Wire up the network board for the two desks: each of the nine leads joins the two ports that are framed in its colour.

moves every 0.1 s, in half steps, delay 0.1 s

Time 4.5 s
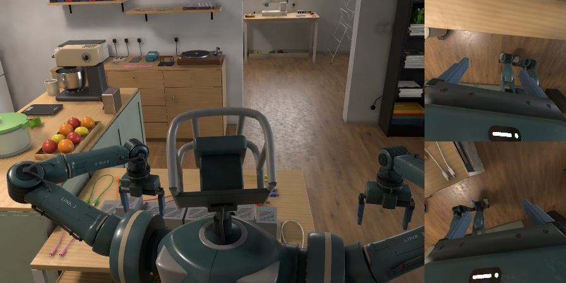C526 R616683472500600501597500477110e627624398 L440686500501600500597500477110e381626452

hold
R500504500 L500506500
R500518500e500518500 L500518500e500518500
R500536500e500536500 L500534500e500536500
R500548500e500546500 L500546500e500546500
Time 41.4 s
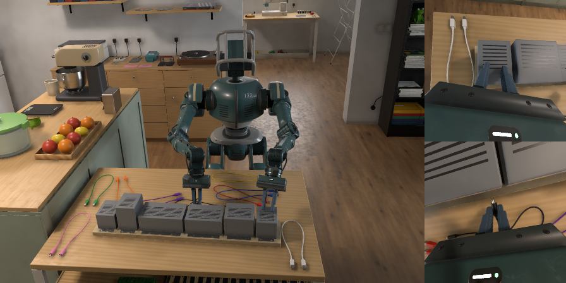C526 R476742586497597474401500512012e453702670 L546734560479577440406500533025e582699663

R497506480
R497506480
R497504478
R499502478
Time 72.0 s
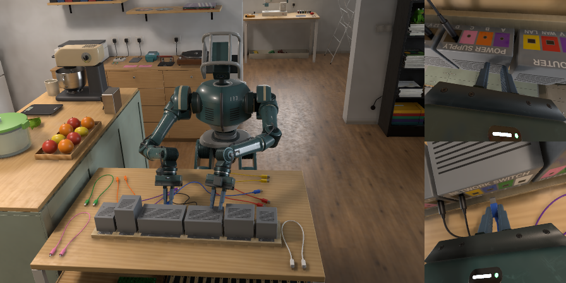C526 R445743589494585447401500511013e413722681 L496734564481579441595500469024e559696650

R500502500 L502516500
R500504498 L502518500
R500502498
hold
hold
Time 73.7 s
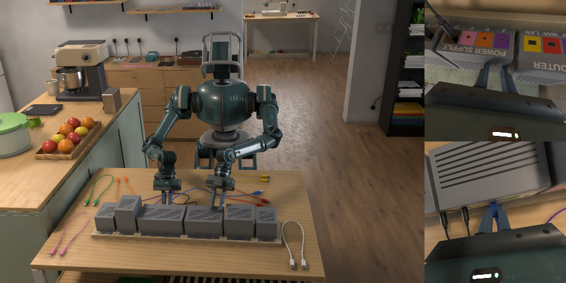C526 R445744582496586450400500508013e417719676 L496734565480576438595500469024e560697650

hold
hold
R496500480
R496498476496502500500
R496498476
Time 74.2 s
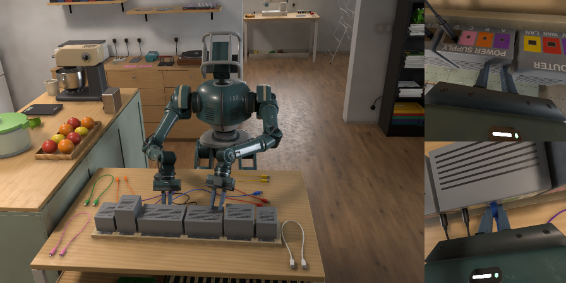C526 R445744581495586450400500509013e418719675 L496734565480576438595500469024e560697650

hold
hold
R497500488
R500500498496500498510
R500500500498500498509
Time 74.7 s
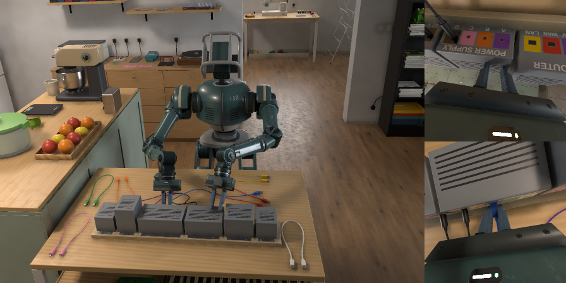C526 R445744581495586449400500509013e417719676 L496734565480576438595500469024e560697650

hold
hold
R500506496 L502548498
R500498500 L502542500
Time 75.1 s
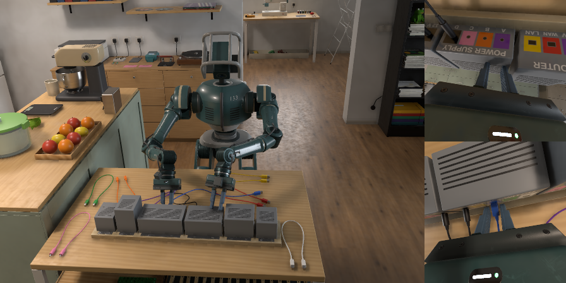C526 R445743582496585448400501509022e417719676 L496734565480576439595500469024e560697650

R500488504500500500503 L502532500
R501468514 L502512504
R502452522 L505490508508498499500
R502442528 L509466517508494503500
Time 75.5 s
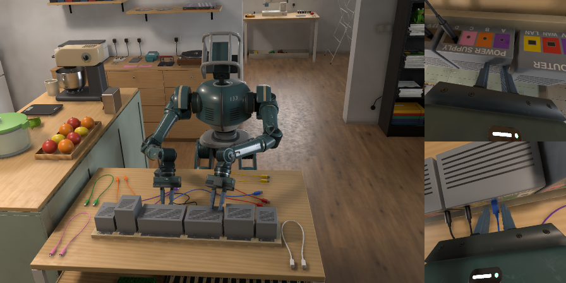C526 R445738584496585448400501509025e415718677 L496734565481578440595500469024e560696650

R503440530e484478497 L516444529509486511500
R504456524 L532456547518472521500
R501476514 L546476564525458530500e569502504
R500490504 L559494581531444537500
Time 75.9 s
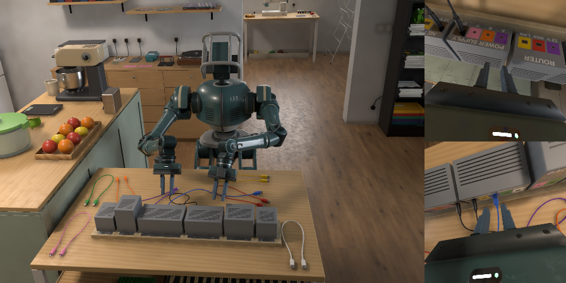C526 R445728590496585448400501509025e412715677 L501725573481581445598513484024e571694650

L566502595538436541500
L571506600542430543500
L571506600542428541500
L573510598541426537500
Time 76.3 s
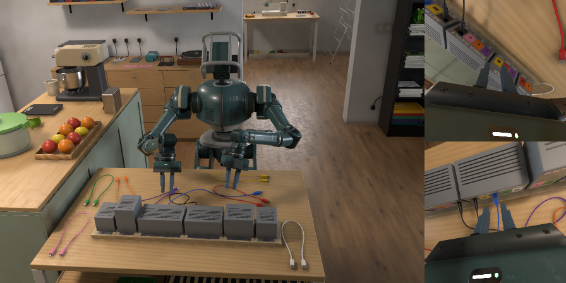C526 R445727590496585448400501509025e412715676 L515725592478588458585538536024e588702655

L574514592543424534500
L579524584545424530500
L585532577544424526500
L590542571544422522500
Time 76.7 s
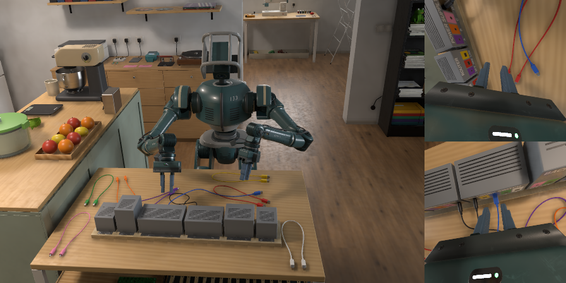C526 R445727590496585448400501509025e412715676 L531728611476593472541536584024e603709665

L590546565544422518500
L581544555541428515500
L570536546535438513500
L549526534525456508500
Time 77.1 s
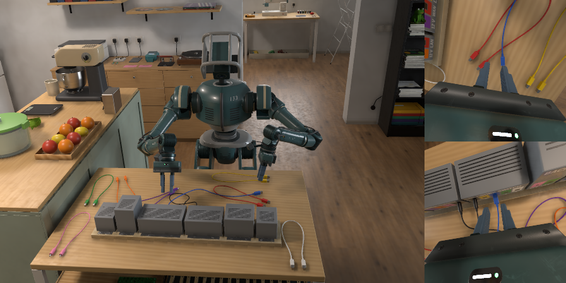C526 R445727590496585448400501509025e412715676 L549737624475596487487510599024e616713678

L530516520514474505500
L513508509506488501500
L504504504502496500500
hold
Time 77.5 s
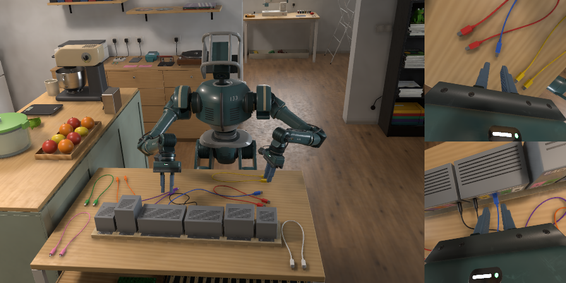C526 R445727590496585448400501509025e412715676 L554740628474596491469500595024e619713682

hold
hold
hold
L494500499503500490500
L488504497506500479500
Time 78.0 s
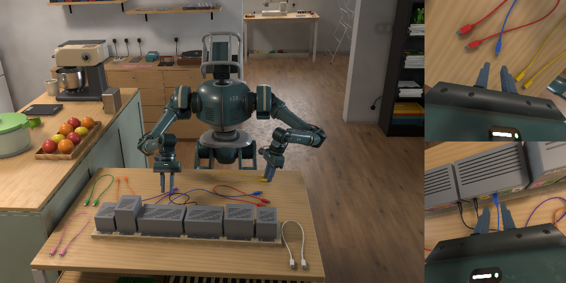C526 R445727590496585448400501509025e412715676 L554740628475596492469500595024e618713680

L479514494509500469500e457484445
L475524494511502465500e455470440
L482536496510502473500e468476459
L492548499505500486500e485496485
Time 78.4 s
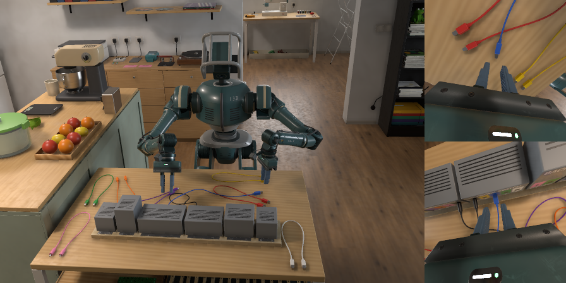C526 R445727590496585448400501509025e412715676 L550744627496600499470500596024e609709669

L498556500
L498554500
L500542500
L500528500500500500475
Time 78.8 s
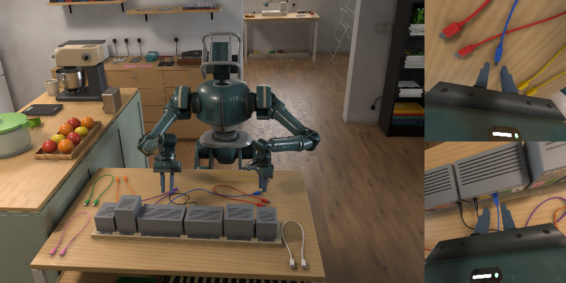C526 R445727590496585448400501509025e412715676 L549755627500600500470500595024e609712671

hold
hold
L500500500
hold
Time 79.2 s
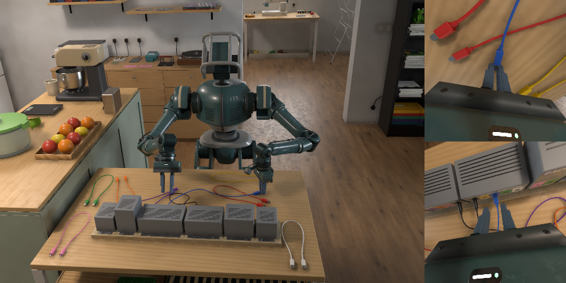C526 R445727590496585448400501509025e412715676 L549757627500600500470500595007e609713671

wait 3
R504498504502498498500 L500492500
R507494509501496494503 L500482500
R511486515501492488500 L500466500
R516482521502488482500 L496454498498502502500
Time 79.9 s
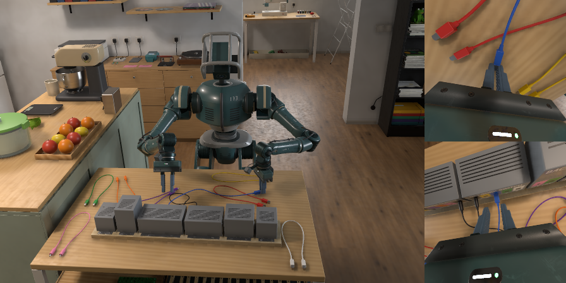C526 R446726591499586449400504507028e412715677 L549755627500600500470500595006e609712670

R522476528504484476500 L481444494497512506500
R525474532504484472500 L459440487493524511500e488470477
R525472536503482470500 L430442478485540517500e479464470
R527470536503480470500 L403446470478556522500e467474467
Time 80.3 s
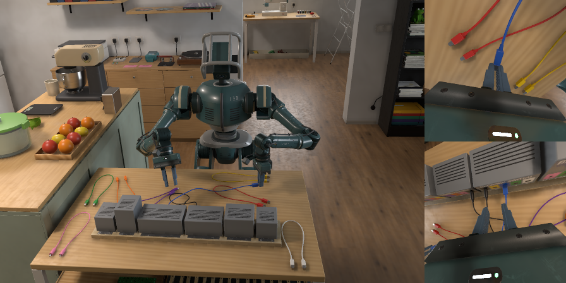C526 R451721597521585452403522496028e409717680 L543743625494600496482503598006e606706666

R527470536503482470500 L385450464472566526500
R527468534503482470500 L376450460468570527500
R527468536505480469500 L372450459462570525500e439506471
R527468536505480469500 L370448459456570526500e438508475
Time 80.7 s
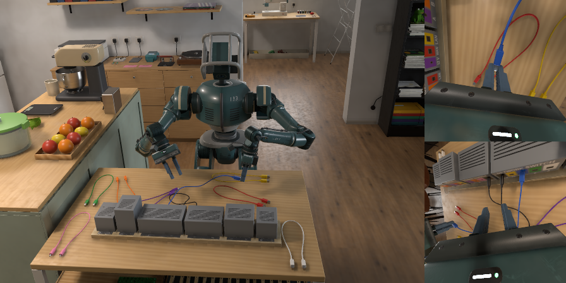C526 R457714605546579459411543484028e408720682 L519732617471594484528524593006e595705659

R525470536503482470500 L372448461452566522500
R527470536503482470500 L376448460450562520500
R529474532504484474500 L387454463451556518500
R530482526504486478500 L403460468455546516500
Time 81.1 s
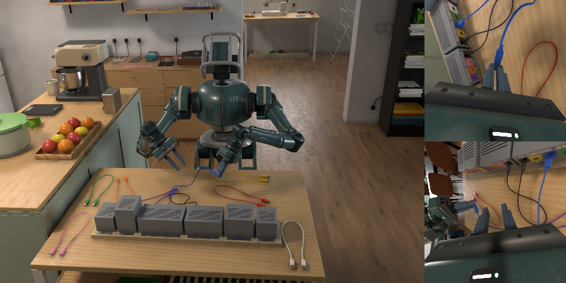C526 R463708613567567469426562474028e410723684 L492721608447581474559557557006e581704654

R530492518502488482500 L434472479467532511500
R527502510501492488500 L459482487478520506500
R522508502501496494500 L481492494
R516508497 L496498496498502502500
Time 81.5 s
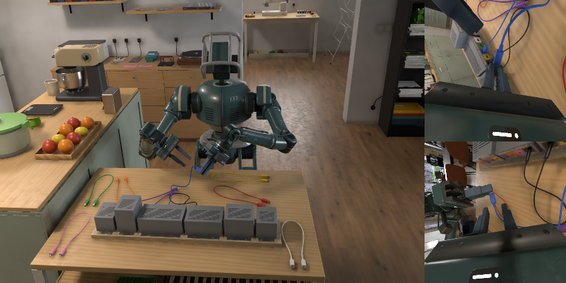C526 R469707616576560476436570470028e412726684 L479716604436571470564570530006e576704653

hold
hold
R500500500
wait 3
R509506493
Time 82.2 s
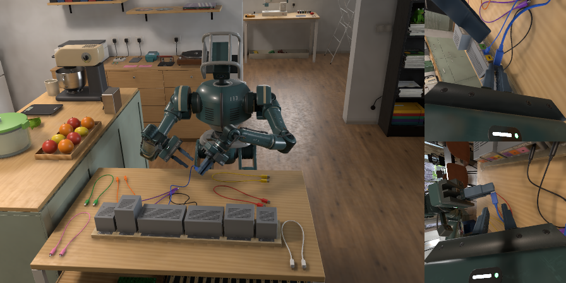C526 R470708616577559476436571470028e413726684 L479716604436571470564571530006e576704653

R519514486498498500500
R531522481498496500500
R537524481
R533520485
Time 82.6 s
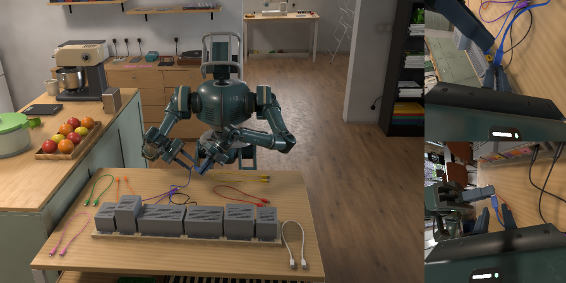C526 R475711613577559477436570468028e417727682 L479716604436571470564571530006e576704653

R519516492500500500500
R508508497
hold
hold
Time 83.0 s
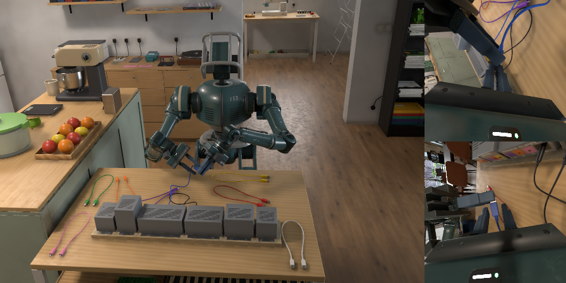C526 R479714611577559477437570468028e418728682 L479716604436571470564571530006e576704653

R500500500500500500472
hold
hold
hold
hold
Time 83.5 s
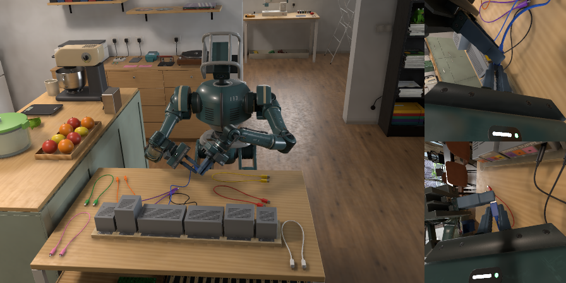C526 R479714611577559477437570468013e418728682 L479716604436571470564571530006e576704653

hold
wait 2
L500500500500500500518
hold
hold
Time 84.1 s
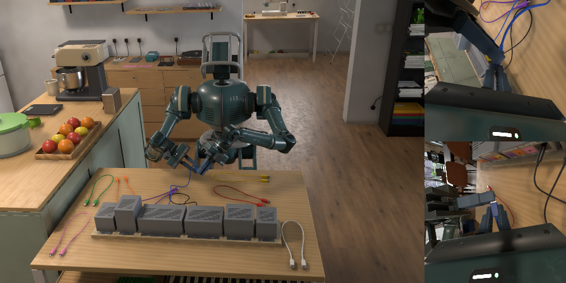C526 R479714611577559477437570468013e418728682 L479716604436571470564571530015e576704653

hold
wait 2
L502498500
L504496500
R494502499500500502500 L512490497
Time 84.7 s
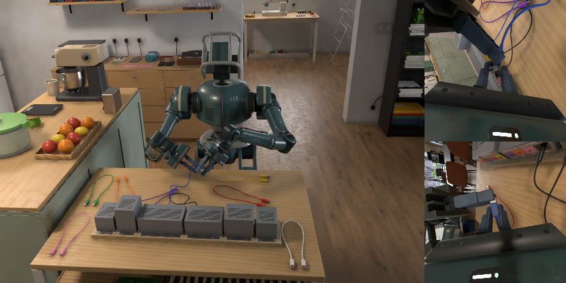C526 R479714611577559477437570468013e418728682 L479716604436571470564571530024e576704653

R482506498501504506500 L520484496
R455512494499508512500 L525480492500498500500
R427522490496512520500 L527478488504494502500
R399530486494518527500 L522484480512482505500
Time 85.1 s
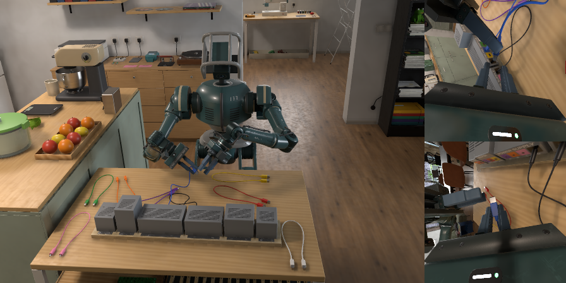C526 R472716610572564474431566470013e414727683 L483712603436571470563571531024e579702653

R378536484495522533500 L511496469523468508500
R364538483495524537500 L498508458531454511500
R360538482495524539500 L488520451540442517500
R360538482495526539500 L483526445546432520500
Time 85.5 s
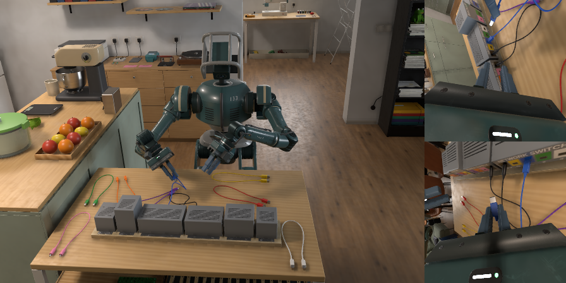C526 R445723607550577461413546481013e402723690 L485712595439572466546566559024e575702652

R362536482495526539500 L481528441546428520500
R360536484493526539500 L479526442544426522500
R362536484493524537500 L479526442542426525500
R374536481495522533500 L481526441540426527500
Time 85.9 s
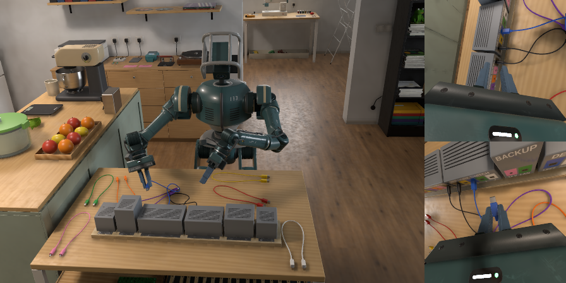C526 R416731603519585451402520497013e394720697 L481718584447575461496544590024e562702651

R394538477494520529500 L481526441538424527500
R422540477496514520500 L481526445534428525500
R454540476497508512500 L484528449530434524500
R478532478499504506500 L486532459524448520500
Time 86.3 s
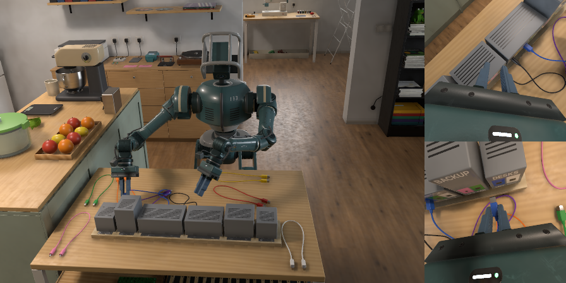C526 R395740598497585447400502509013e393719698 L477724572456578456444514581024e547698652

R493520485 L491538471515462515500
R499512492 L494538482507478509500
R500506496 L497536492
L500530498500498502500
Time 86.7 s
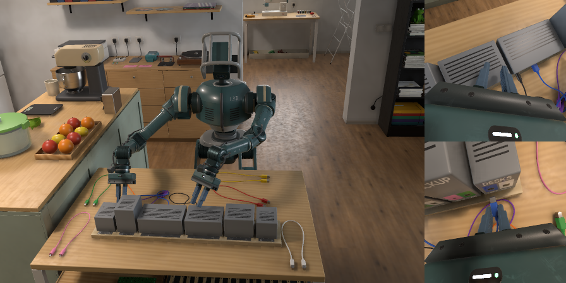C526 R393744595495584447400500510013e394720697 L475732567459579454425500566024e541697654

L502520500
L502512498
hold
L502512498502500498500
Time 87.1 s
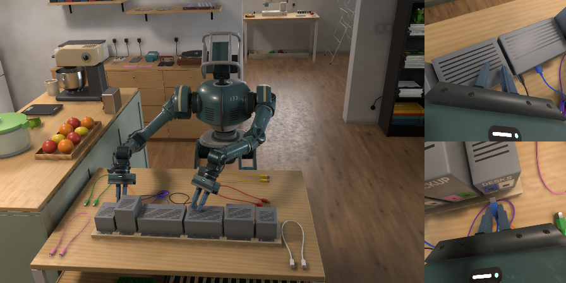C526 R393743595495584446400500510013e394720697 L475735567459578453425500566024e541698654

hold
hold
R499508486502500500500 L502524498
R498512476502498500500 L502536498
